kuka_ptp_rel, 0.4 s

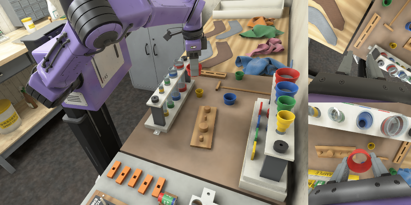R joints 131 2 63 86 -21 -87 81, 445 65 178, 1 0 -100, -22 98 0, 55. L joints 127 74 77 116 -21 -135 -73, 410 317 236, -1 1 -100, 22 -98 -1, 37. Torso joints 720. Base. Camera 579 -599 583, -35 70 -63, 93 32 -16

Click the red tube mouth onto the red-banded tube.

R: PTP_REL {A1 4.39, A2 -5.87, A3 5.89, A4 -2.84, A5 6.40, A6 -4.17, A7 0.76}
R: GRIP(41.9)
L: PTP_REL {A1 -0.02, A2 -0.17, A3 -0.01, A4 -0.05, A5 -0.01, A6 0.05, A7 0.06}
